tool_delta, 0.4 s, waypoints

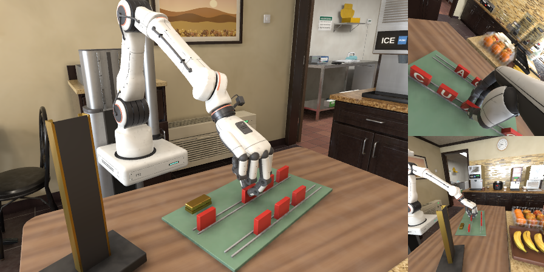R 119 369 671, 0 100 0, 68 0 -73, 8, tips 22 50 176, 34 79 178, 9 79 178, -14 57 91, -30 56 82. Camera 421, -1 32 95, 100 2 0

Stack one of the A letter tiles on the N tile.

R495500478500501499492t501514496i499495498m500495498r500501494l501501496
